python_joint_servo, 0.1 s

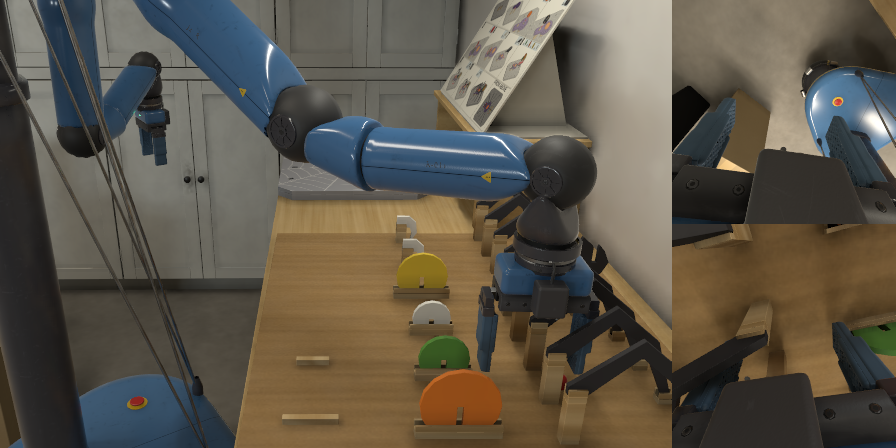R joints 67 47 48 0 -96 58, 318 -778 43, 0 0 -100, -82 57 0, 94. L joints 47 -10 123 0 -112 -47, 271 420 -7, 0 1 -100, 0 -100 -1, 94. Torso joints 627. Base. Camera -214 -1185 470, 50 77 -38, 84 -54 1
right.servo_j([1.169, 0.826, 0.845, -0.003, -1.674, 1.011])
right.gripper.move(0.094)
left.servo_j([0.819, -0.182, 2.150, -0.002, -1.961, -0.821])
left.gripper.move(0.094)
torso.move(0.627)
base.move(0.000, 0.000, 0.000)

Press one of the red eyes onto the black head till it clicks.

right.servo_j([1.169, 0.826, 0.828, -0.003, -1.656, 1.012])
